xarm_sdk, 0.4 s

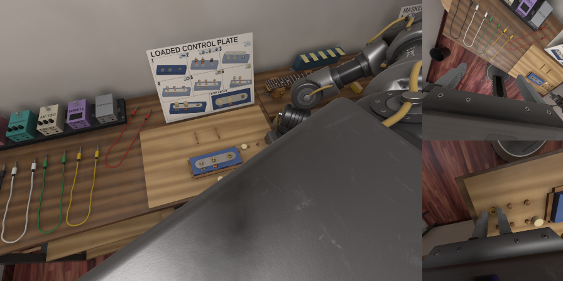R 250 -448 50, 0 0 -100, 34 94 0, 21. L 577 261 499, 0 0 -100, 0 -100 0, 110. Head -36 60. Camera 105 -39 747, 40 -29 -87, -58 -81 0
right.set_servo_cartesian([250.2, -447.8, 50.1, 180.0, -0.1, 159.9])
right.set_gripper_position(162)
left.set_servo_cartesian([577.3, 260.8, 499.5, -180.0, 0.0, 0.0])
left.set_gripper_position(850)
head.move(-35.6, 60.2)

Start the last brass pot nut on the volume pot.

right.set_servo_cartesian([250.9, -446.8, 46.4, 179.9, 0.0, 159.9])
left.set_servo_cartesian([576.8, 260.9, 499.6, -180.0, 0.0, 0.1])
